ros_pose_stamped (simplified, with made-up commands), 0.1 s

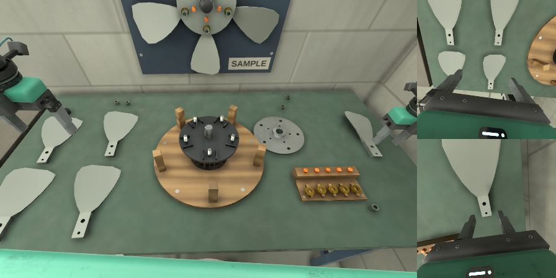R 551 -554 56, 0 1 -100, -1 -100 -1, 52. L 420 399 207, 0 0 -100, 0 -100 0, 110. Base. Head 3 50. Camera 131 3 532, 64 3 -77, 5 -100 0
right_pose: {position: {x: 0.5512, y: -0.5543, z: 0.0555}, orientation: {x: -1.000, y: 0.006, z: -0.002, w: 0.003}}
right_gripper: {position: 0.0519}
left_pose: {position: {x: 0.4198, y: 0.3989, z: 0.2067}, orientation: {x: -1.000, y: -0.001, z: 0.000, w: 0.000}}
left_gripper: {position: 0.1100}
base: {forward: 0.0000, left: 0.0000, turn_left: 0.000}
head: {pan: 0.048, tilt: 0.871}

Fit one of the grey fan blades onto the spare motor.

right_pose: {position: {x: 0.5403, y: -0.5511, z: 0.0221}, orientation: {x: -1.000, y: 0.002, z: -0.004, w: 0.003}}
left_pose: {position: {x: 0.4198, y: 0.3988, z: 0.2065}, orientation: {x: -1.000, y: 0.000, z: 0.000, w: 0.001}}
head: {pan: 0.045, tilt: 0.872}
